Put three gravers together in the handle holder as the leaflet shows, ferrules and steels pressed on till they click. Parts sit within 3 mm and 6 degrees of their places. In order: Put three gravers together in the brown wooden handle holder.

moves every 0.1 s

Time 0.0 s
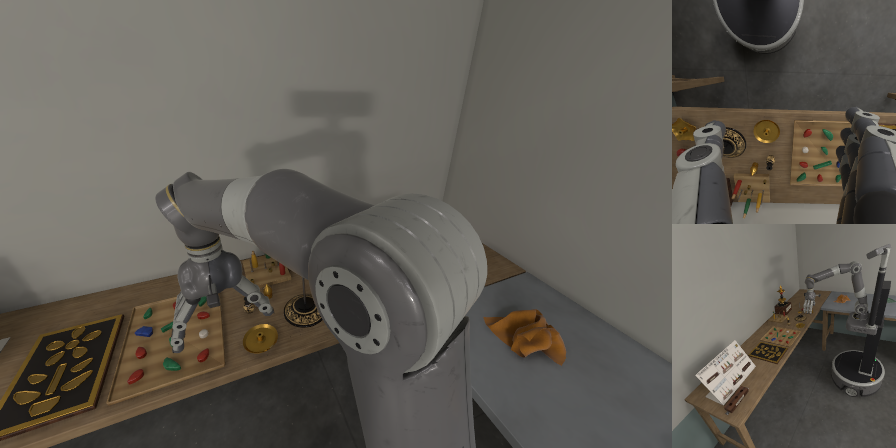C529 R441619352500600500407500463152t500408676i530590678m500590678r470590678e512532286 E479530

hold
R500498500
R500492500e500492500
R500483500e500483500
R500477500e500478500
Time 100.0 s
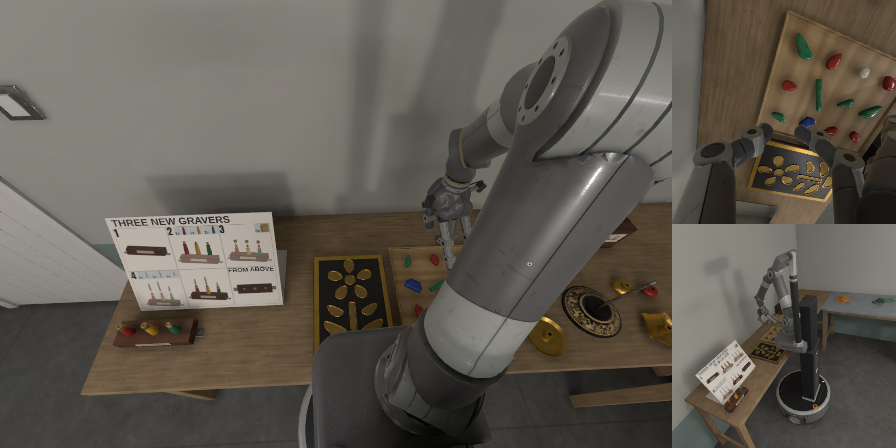C554 R571661360501600495531495405027t500473676i530624657m500524678r470625657e552525296 E494554

R569509521500519499500
R569509520501519499500
R569510518501519499500e532522525
R570510518500518498500e534525524
R569511519500516498500
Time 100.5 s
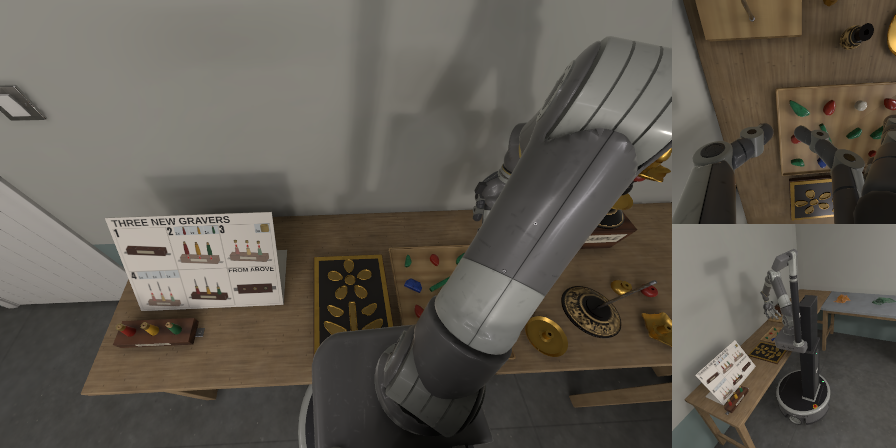C554 R612667371499600494492494401027t500473676i530624657m500524678r470625657e570537311 E494554

R569511518501515499500
R569510518501515499500
R569510518501514499500e536540518
R564511517501508499500e536543515
R559511516501503499500e534545513
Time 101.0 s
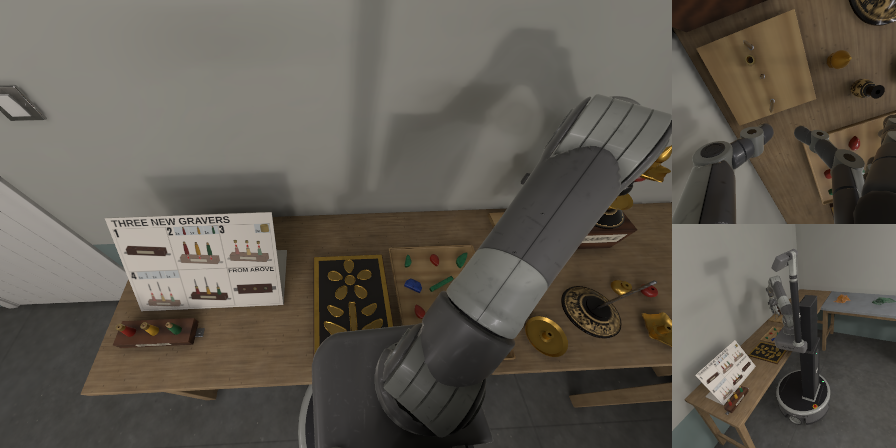C554 R649672381497600494468493406027t500473676i530624657m500524678r470625657e589559322 E494554

R553512515
R546516513
R538518511
R524518508
R512516504
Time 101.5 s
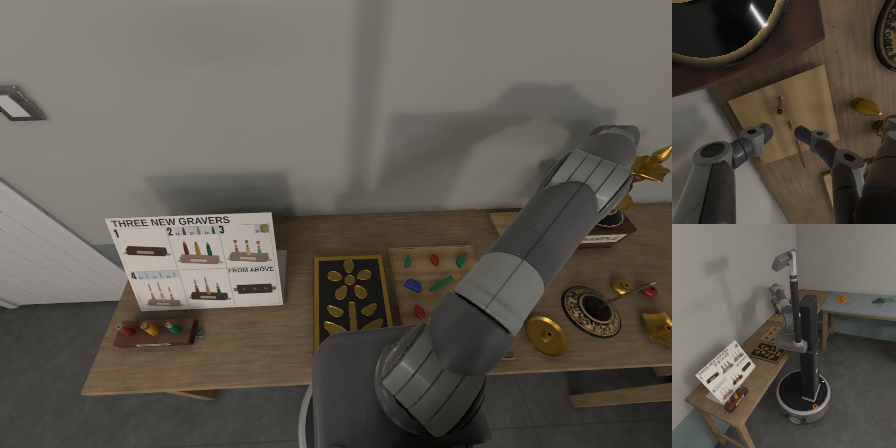C554 R672681387497600494467494406027t500473676i530624657m500524678r470625657e603585327 E494554

R504510502
hold
hold
R500500500
hold
hold
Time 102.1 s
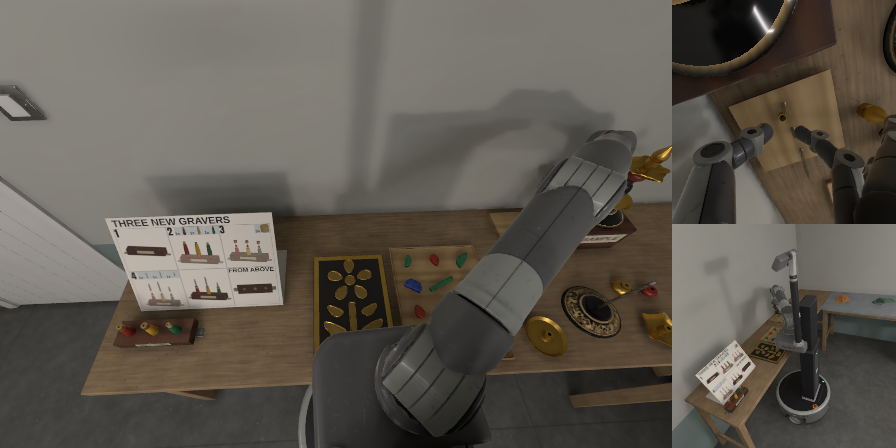C554 R673683387498600495467495406027t500473676i530624657m500524678r470625657e604587328 E494554

hold
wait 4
R499509500
R499519500
R500524500
R500523500
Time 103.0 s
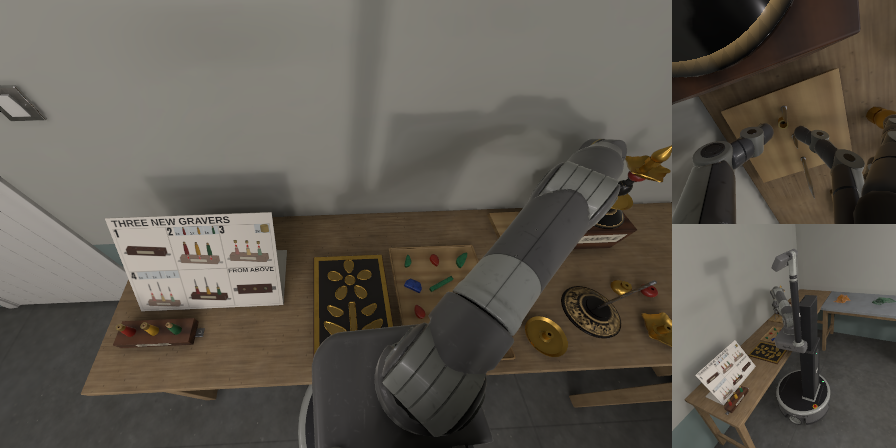C554 R673691387498600495467494406027t500473676i530624657m500524678r470625657e604590328 E494554

R500517500
R500510500
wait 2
R500500500
hold
Rt500504500m500496500
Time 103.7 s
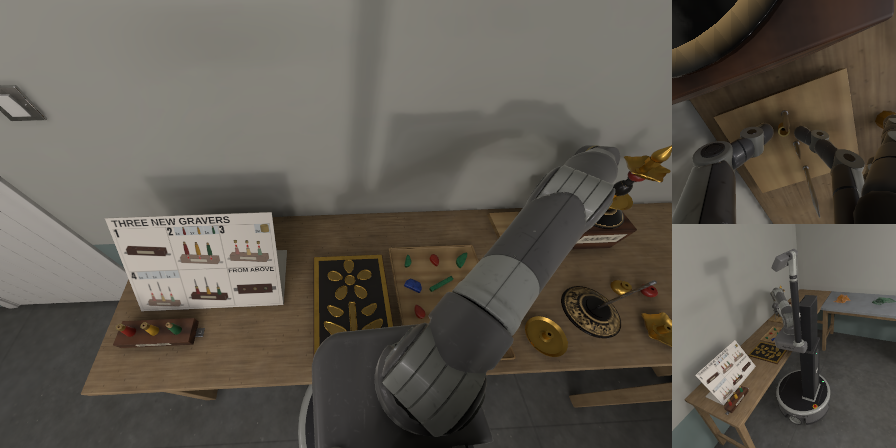C554 R673695387498600495467495406027t500473676i530624657m500524678r470625657e605593329 E494554

Rt500505500m500495500
Rm500495500
Rt500505500m500495500
Rt500505500m500495500
Rt500505500m500495500
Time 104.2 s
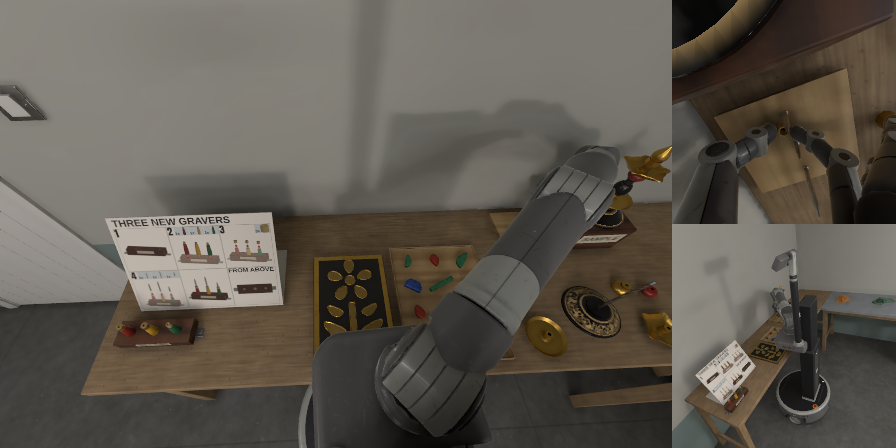C554 R673695387498600495467495406015t500480676i530624657m500518678r470625657e605593329 E494554

Rt500505500m500494500
Rt500502499i500499501m500496498
Rt500504498i500494505m500492496r500497503
Rt500505497i500493506m500491495r500492506
R500498500t500506498i500492506m500490497r500492507
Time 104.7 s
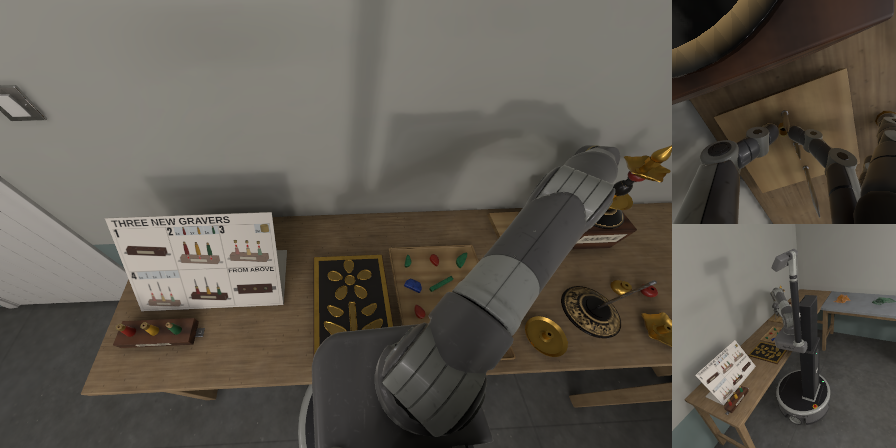C554 R673695387498600495467495406011t500481676i530619661m500515677r470620661e605593329 E494554

R500487500i500492506m500491497r500492506
R498474499i500492506r500492506
R490459497i500492505r500492506
R479453495t500507498i500492505r500492505e485453491
R466461492i500492505r500492505
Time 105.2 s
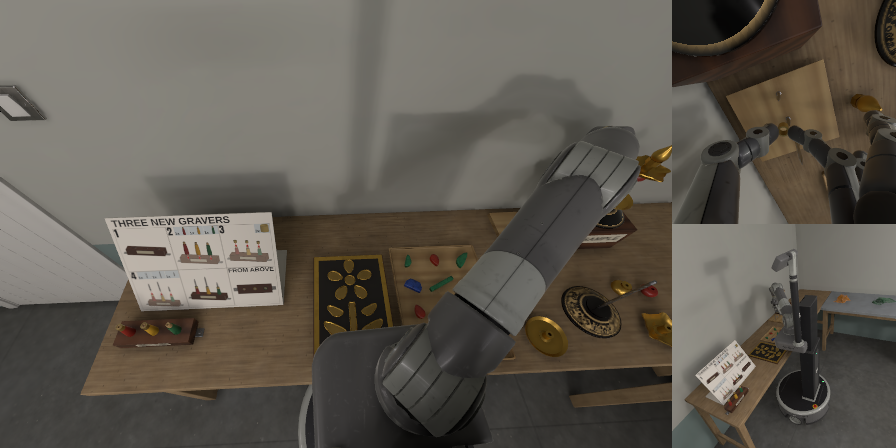C554 R667677386499600496467495406011t500481676i530607669m500515678r470608670e600578327 E494554

R457476488i500492505
R450484487499498501500i500492505r500494503
R443488486499494501500i500492504r500494503
R437490484499490501500e467456483
R433490483499487501500r500495502e467459480
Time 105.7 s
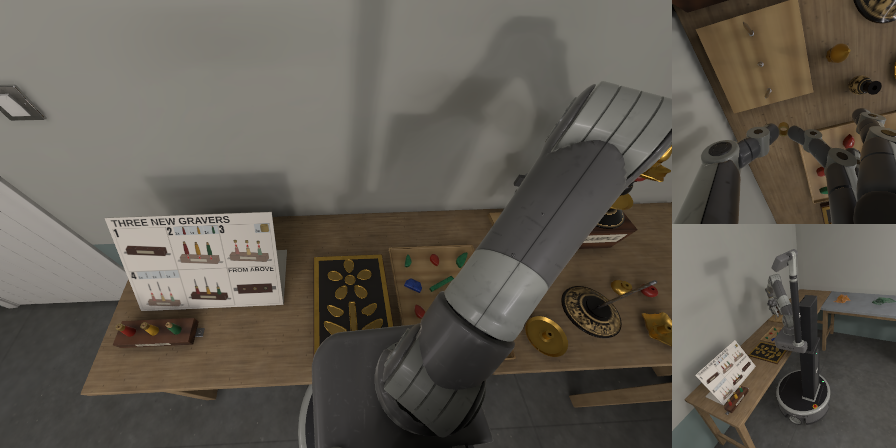C554 R637669378499600495478495403011t500481676i530597675m500515678r470600674e583551319 E494554

R433490483499485500500i500497501r500495502e466463479
R433490483499484500500
R433490483499483501500
R432491483499483501500
R432491483499482501500
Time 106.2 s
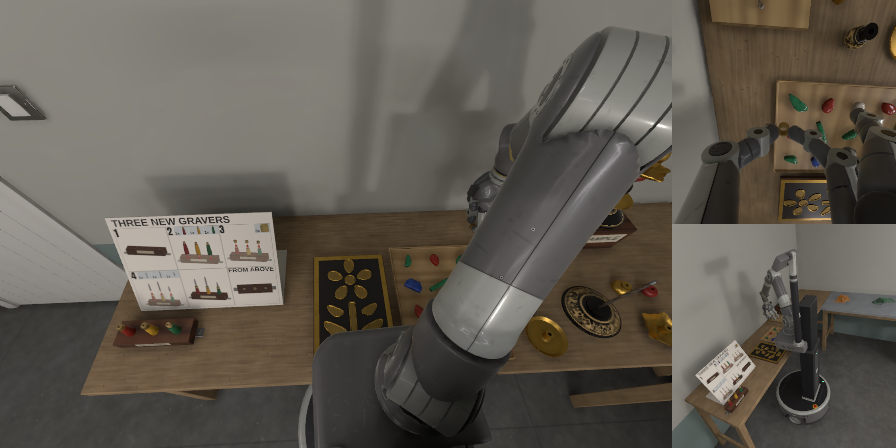C554 R600664368502600496509495401011t500481676i530594676m500515678r470596676e564533306 E494554

R433491482499481501500
R433491481499481501500e475483474
R433492481499481501500
R434493480499480501500
R433493480499480501500
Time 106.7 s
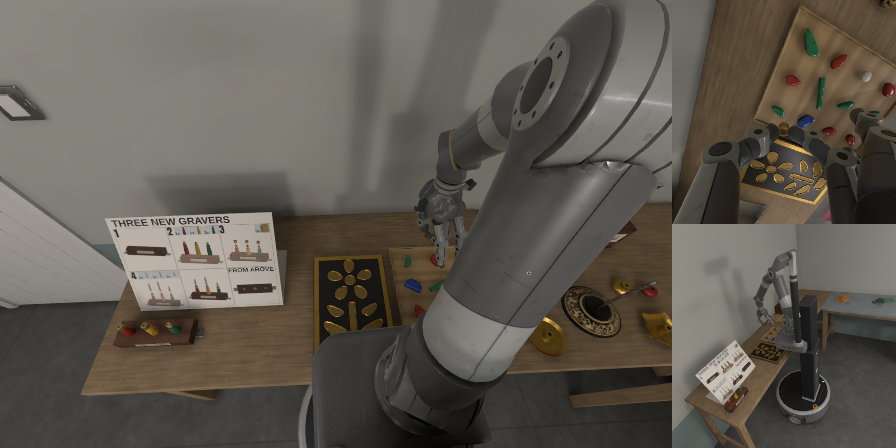C554 R563660357503600496545495411011t500481676i530594676m500515678r470596676e548523291 E494554

R434493479499480501500
R434494478499479501500
R434495477499479501500
R434495477499480501500
R435495476500480501500
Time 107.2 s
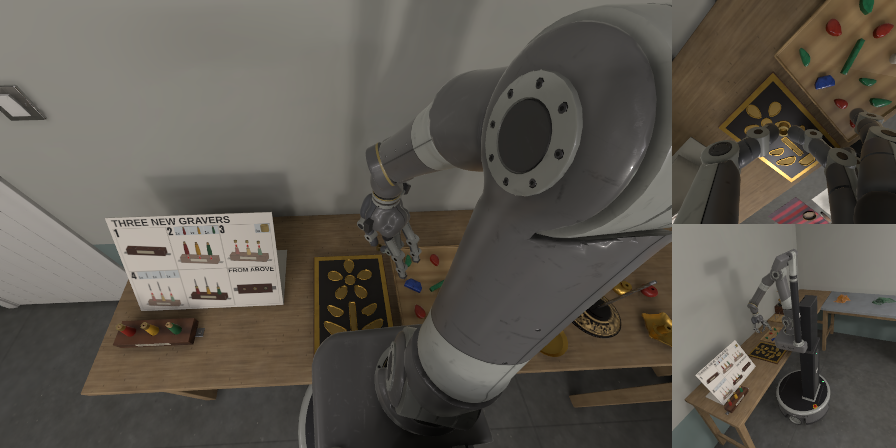C554 R527657344505600497576494435011t500481676i530594676m500515678r470596676e537519278 E494554

R435496475500479501500
R434497475499479501500
R434498476499480502500
R433499476499480502500
R433500476499480501500
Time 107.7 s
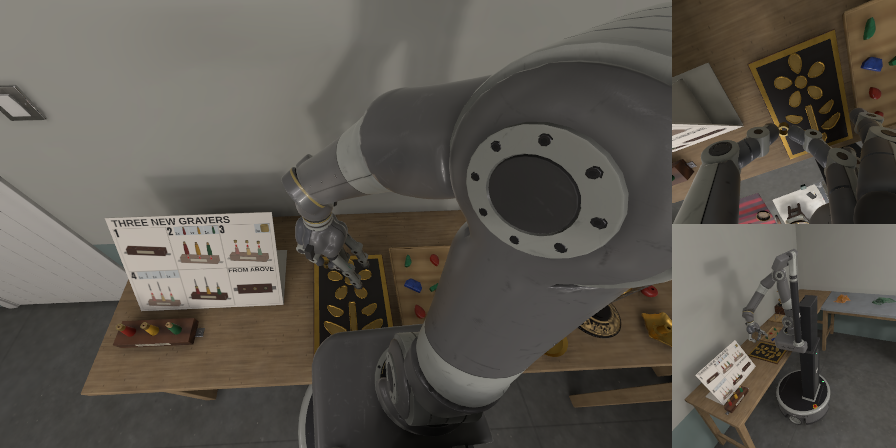C554 R491656330506600499595494469011t500481676i530594676m500515678r470596676e532519273 E494554

R432500477499481501500
R432501478499482502500
R433502479499482502500e484509534
R432503479499482501500
R432504480499483501500
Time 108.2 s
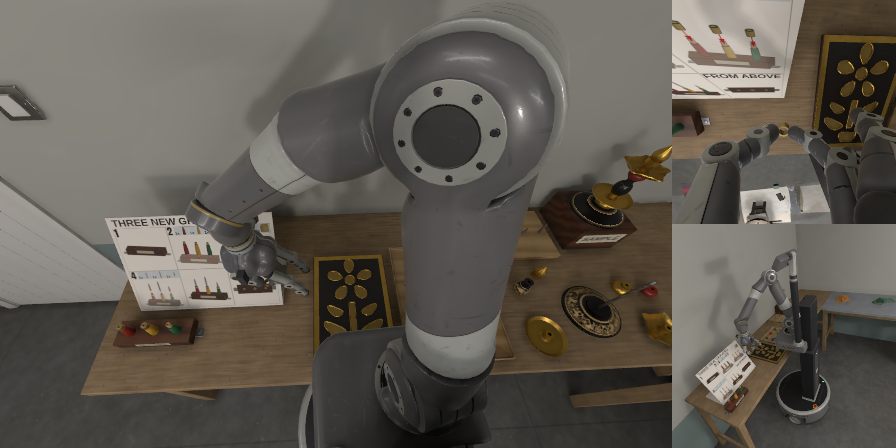C554 R454657317507600500600493504011t500481676i530594676m500515678r470596676e522523289 E494554

R431505480500484501500
R432505481500485502500
R432506481500486502500
R433506482500488501500e455528521
R433507482500493501500
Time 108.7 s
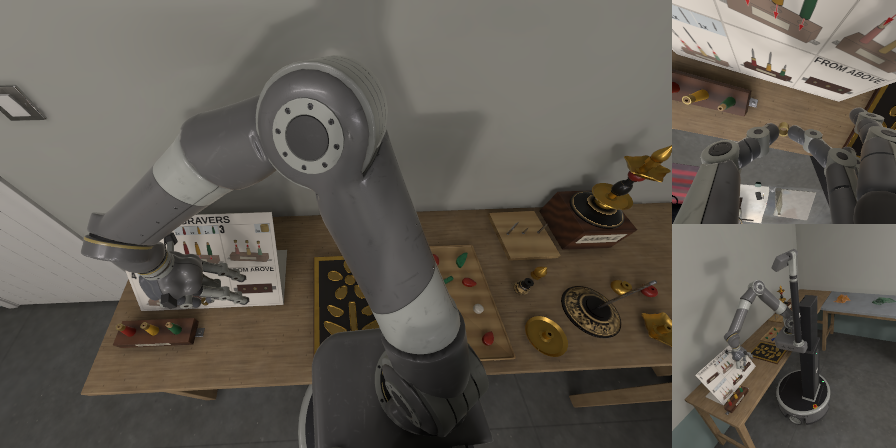C554 R418660307506600501595493529011t500481676i530594676m500515678r470596676e499536304 E494554

R435509483500497502500
R441513484
R451517487t500507497m500492497r500499501
R470519493
R487516497e487514503
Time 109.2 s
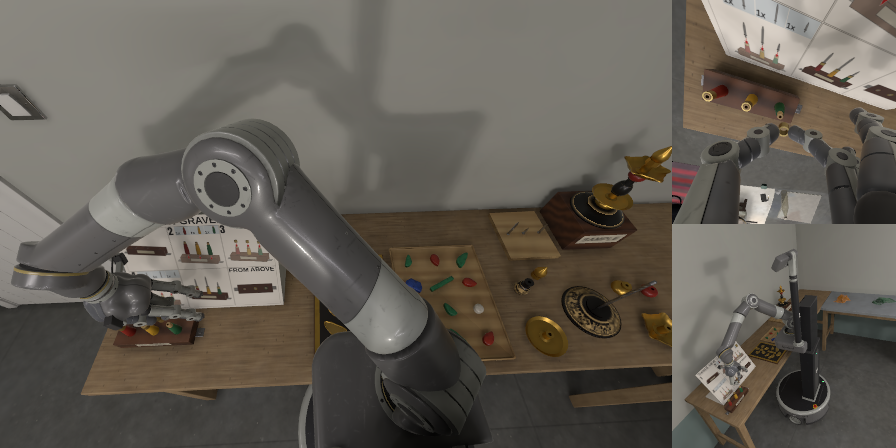C554 R393668300506600501595494531011t500482676i530594676m500516678r470595676e477552304 E494554

R497508500
R499502501
hold
hold
R500500501
hold
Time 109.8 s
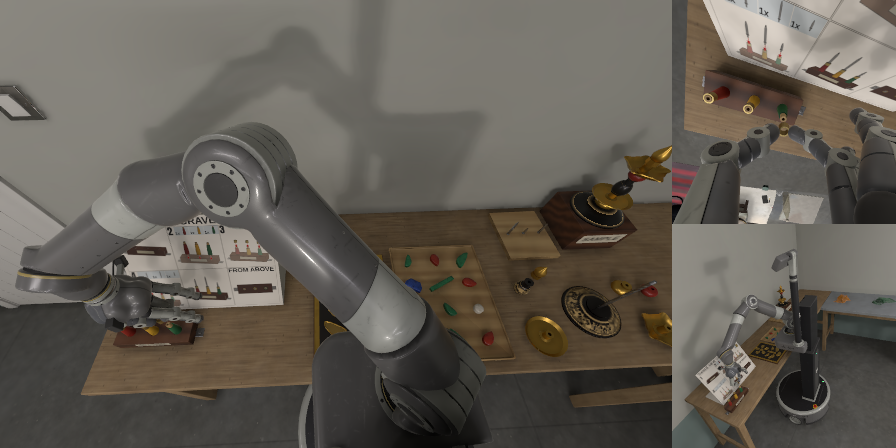C554 R392670300505600502595495531011t500482676i530594676m500516678r470595677e475554305 E494554

hold
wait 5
R501509500
R501518500
R501519500
R501513499
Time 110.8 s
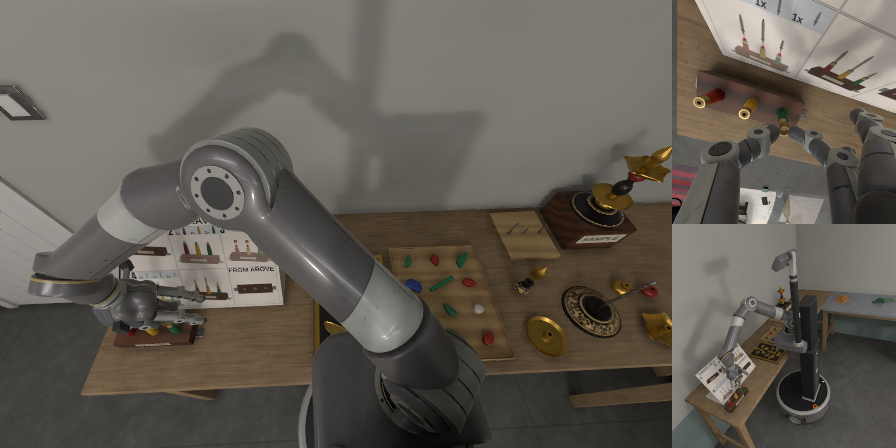C554 R392676300505600501595495531011t500482676i530594676m500516678r470595677e474556306 E494554

R501510499500500500500
R500508500
R500505501
hold
hold
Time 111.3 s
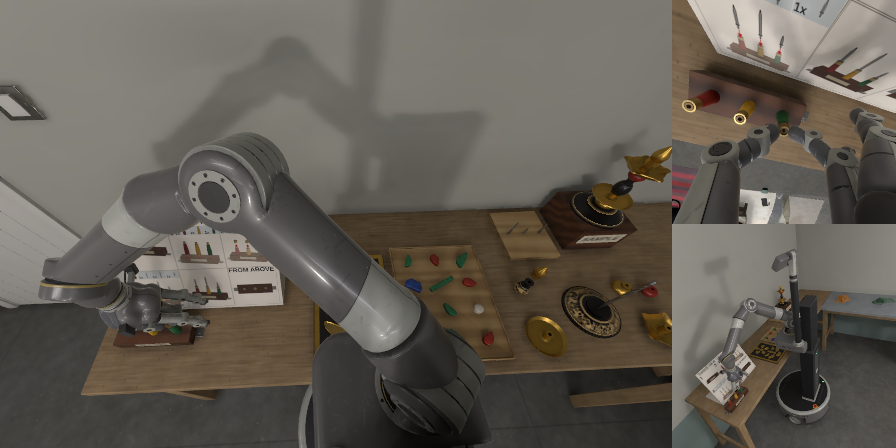C554 R392679300505600501595495531011t500482676i530594676m500516678r470595677e472558306 E494554

hold
Rt500509497i500503499m500487496r500502498
Rt500517493i500507497m500475489r500506497
R500501499t500526487i500506497m500462479
R500503500t500527486i500501499m500460477r500502499
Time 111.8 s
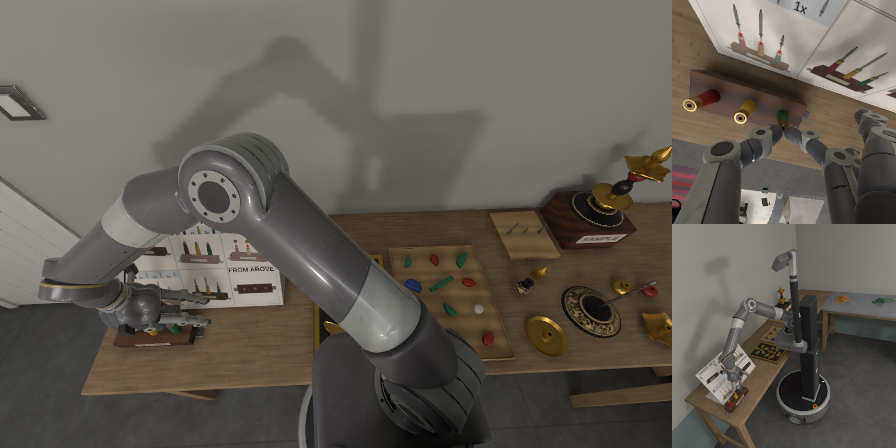C554 R392679299505600501595495531000t500490673i530600674m500508675r470600674e472558306 E494554

R500505500t500520490i500497501m500469483r500497501
R500509501t500516492r500497501
R500511501t500517492i500499501m500471483
R500512500m500470482
R500513500t500518491m500469482
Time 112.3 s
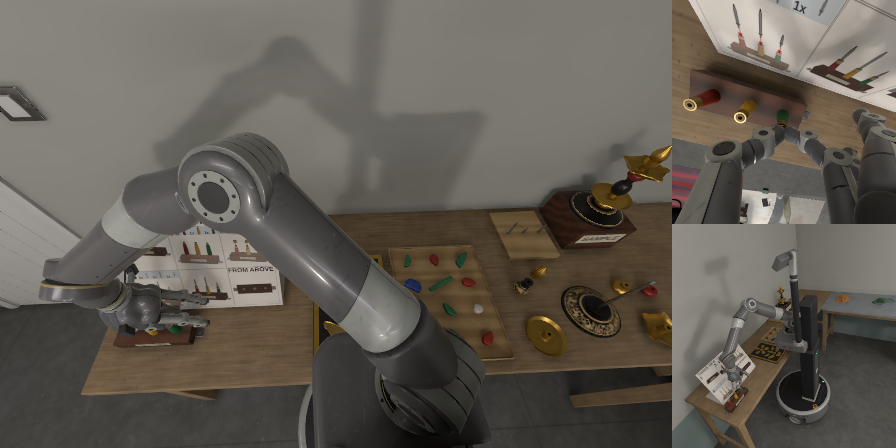C554 R391679300504600502595496531000t500490672i530598675m500508675r470597675e471558306 E494554

R500514501i500499501m500468481
Rt500519490i500498501m500467480r500499501
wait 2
R500506501t500517492i500502499m500470483r500501499
R500498501t500505497i500514492m500486493r500513493
R504488501t500492502i500521487m500506501r500517490e507494502
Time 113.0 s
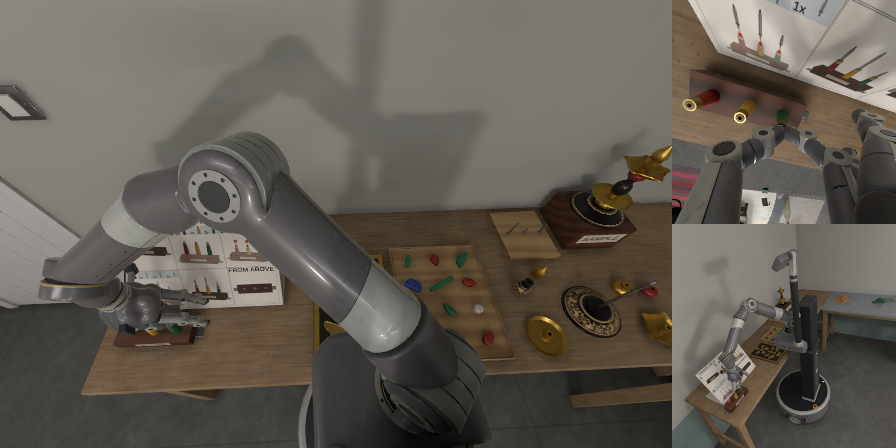C554 R392679299505600501595495531000t500489673i530599675m500507675r470598675e473557306 E494554

R511479503t500488503i500521486m500514503r500522487
R531479507t500488503i500516489r500517488
R550485511i500511492r500513490
R561488514t500496501
R565490514500501499500m500501500e548468500
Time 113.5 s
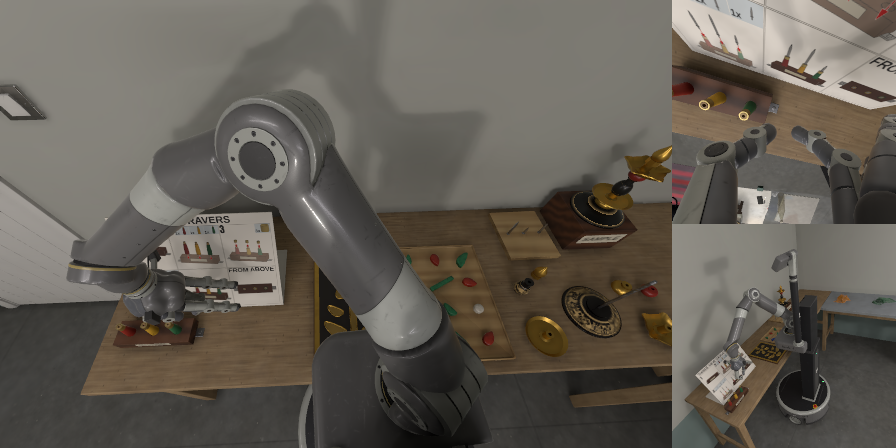C554 R412670304504600502595495531020t500477676i530624658m500521678r470623658e489543306 E494554

R567492514500505499500i500501499
R567492515499510499500r500501499
R567492516499514499500
R566493516499516499500i500502498
R566494517500518498500
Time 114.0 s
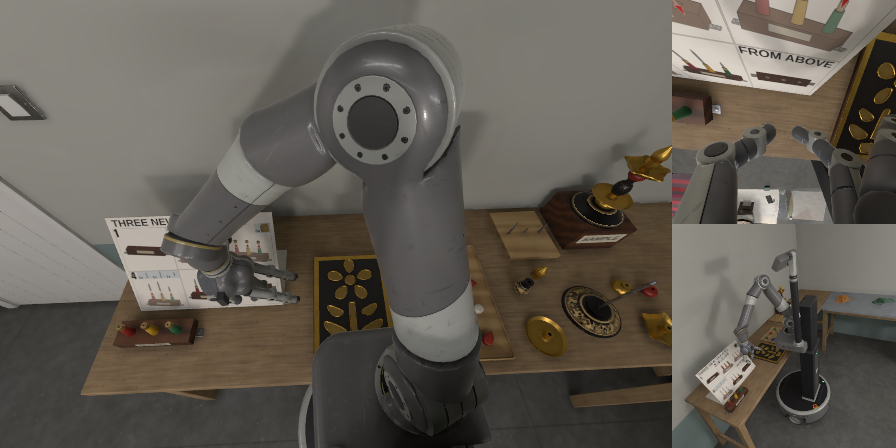C554 R448665313504600501599496511020t500477676i530623658m500521678r470625657e515527298 E494554

R566494519500518498500e534483473
R566495520499519499500
R566496521499520499500
R565497522500520499500
R563498524500520498500
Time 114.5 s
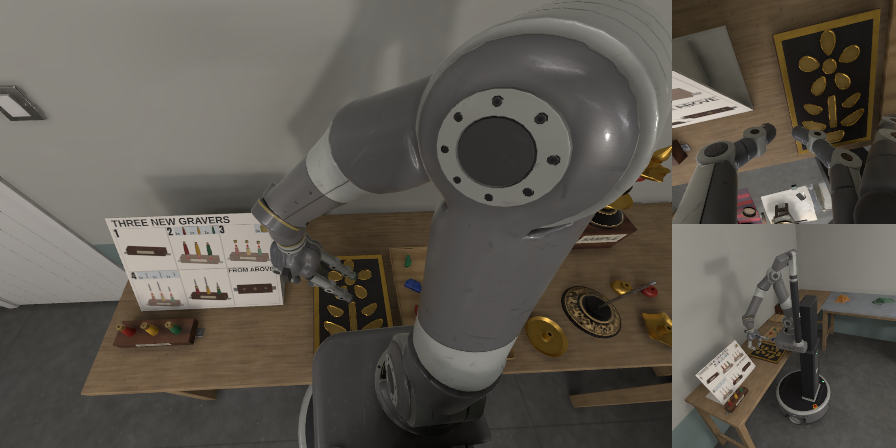C554 R484663324504600499597495475020t500477676i530623659m500521678r470625657e530520281 E494554

R563498525500521498500
R563499527500521499500
R563500527500522499500
R563501529500522498500
R563502529500522498500
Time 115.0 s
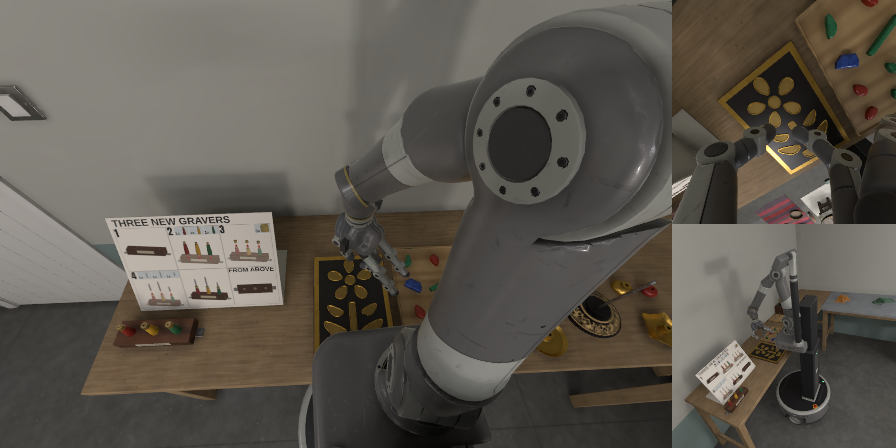C554 R519663339504600496578495438020t500477676i530623659m500521678r470625657e536519279 E494554

R563503528500522498500
R564502527500523499500
R564503526500523499500
R564504525500522498500e524508523
R564504524500522498500
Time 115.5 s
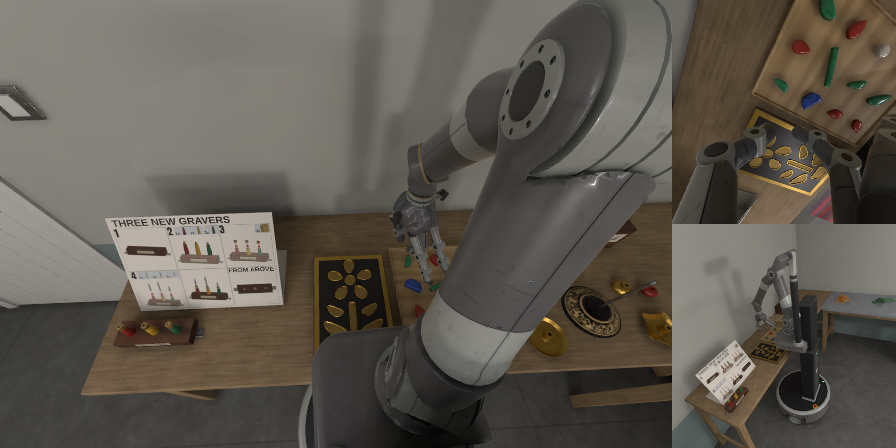C554 R554664353502600494545493411020t500477676i530623659m500521678r470625657e547523291 E494554

R566504523500522499500
R566504522500522499500
R566504520500521499500
R566505519500521499500
R566505518500520499500e529519520
